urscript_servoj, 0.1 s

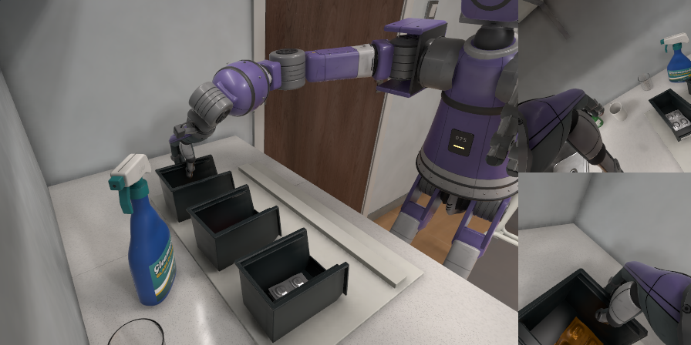R joints 106 42 -88 60 -129 95 -77, 609 -419 85, 0 0 -100, 9 -100 0, 10, tips 15 35 125, 21 60 125, 4 59 126, -13 61 121. L joints 114 37 -46 94 62 -110 42, 543 183 363, 0 0 -100, -100 0 0, 96, tips 15 12 123, 21 -106 124, 4 -106 125, -13 -107 122. Torso joints 467. Base. Camera 926 232 492, -56 -65 -51, -76 65 0
servoj([1.8449, 0.7310, -1.5293, 1.0494, -2.2518, 1.6573, -1.3498]) # right
rq_move(229) # right
set_thumb([0.015, 0.035, 0.125]) # right
set_index([0.021, 0.060, 0.125]) # right
set_middle([0.004, 0.059, 0.126]) # right
set_ring([-0.013, 0.061, 0.121]) # right
servoj([1.9838, 0.6415, -0.8081, 1.6469, 1.0899, -1.9278, 0.7297]) # left
rq_move(0) # left
set_thumb([0.015, 0.012, 0.123]) # left
set_index([0.021, -0.106, 0.124]) # left
set_middle([0.004, -0.106, 0.125]) # left
set_ring([-0.013, -0.107, 0.122]) # left
set_torso([0.467])
set_base([0.000, 0.000, 0.0000])

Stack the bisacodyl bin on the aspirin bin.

rq_move(251) # right
set_thumb([0.015, 0.040, 0.125]) # right
set_index([0.021, 0.055, 0.125]) # right
set_middle([0.004, 0.054, 0.125]) # right
set_ring([-0.013, 0.056, 0.121]) # right
set_base([0.000, 0.000, -0.0001])
